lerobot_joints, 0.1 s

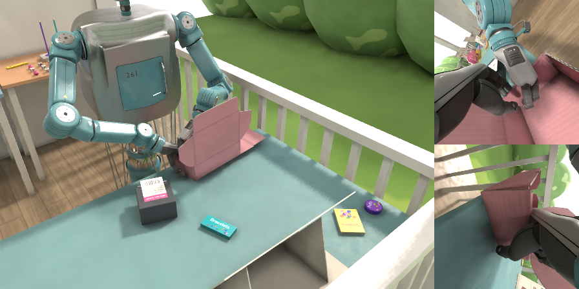R joints 66 29 -110 103 -6 -32 22, 433 0 782, 65 6 -76, -8 100 2, 22, tips 15 29 124, 21 65 125, 4 66 125. L joints 33 20 -43 106 48 -71 -40, 434 23 850, 22 -2 -98, -9 99 -4, 27, tips 15 -27 125, 21 -72 127, 4 -67 126. Torso joints 318. Base. Camera 1408 -536 1628, -69 48 -55, 58 81 -2
{"right_j1.pos": 66.0, "right_j2.pos": 28.7, "right_j3.pos": -109.9, "right_j4.pos": 103.3, "right_j5.pos": -5.8, "right_j6.pos": -31.5, "right_j7.pos": 21.7, "right_grip.pos": 23, "right_thumb_x.pos": 14.8, "right_thumb_y.pos": 28.7, "right_thumb_z.pos": 123.8, "right_index_x.pos": 21.1, "right_index_y.pos": 65.1, "right_index_z.pos": 124.9, "right_middle_x.pos": 3.8, "right_middle_y.pos": 66.0, "right_middle_z.pos": 125.0, "left_j1.pos": 33.0, "left_j2.pos": 20.0, "left_j3.pos": -42.9, "left_j4.pos": 105.9, "left_j5.pos": 48.4, "left_j6.pos": -71.4, "left_j7.pos": -39.5, "left_grip.pos": 28, "left_thumb_x.pos": 15.1, "left_thumb_y.pos": -27.0, "left_thumb_z.pos": 124.7, "left_index_x.pos": 21.3, "left_index_y.pos": -71.6, "left_index_z.pos": 126.5, "left_middle_x.pos": 3.9, "left_middle_y.pos": -66.8, "left_middle_z.pos": 125.8, "t1.pos": 317.9, "forward.pos": 0.0, "left.pos": 0.0, "turn_left.pos": 0.0}

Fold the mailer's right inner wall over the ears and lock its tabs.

{"right_j1.pos": 64.2, "right_j2.pos": 29.0, "right_j3.pos": -109.1, "right_j4.pos": 102.2, "right_j5.pos": -8.9, "right_j6.pos": -31.1, "right_j7.pos": 21.7, "right_grip.pos": 23, "right_thumb_x.pos": 15.0, "right_thumb_y.pos": 29.1, "right_thumb_z.pos": 123.9, "right_index_x.pos": 21.1, "right_index_y.pos": 65.0, "right_index_z.pos": 124.9, "right_middle_x.pos": 3.9, "right_middle_y.pos": 65.9, "right_middle_z.pos": 125.0, "left_j1.pos": 33.0, "left_j2.pos": 20.0, "left_j3.pos": -43.6, "left_j4.pos": 104.7, "left_j5.pos": 47.5, "left_j6.pos": -71.8, "left_j7.pos": -39.8, "left_grip.pos": 13, "left_thumb_x.pos": 15.1, "left_thumb_y.pos": -26.6, "left_thumb_z.pos": 124.7, "left_index_x.pos": 21.3, "left_index_y.pos": -60.6, "left_index_z.pos": 124.5, "left_middle_x.pos": 4.1, "left_middle_y.pos": -66.3, "left_middle_z.pos": 125.0, "t1.pos": 317.0, "forward.pos": 0.0, "left.pos": 0.1, "turn_left.pos": 0.0}
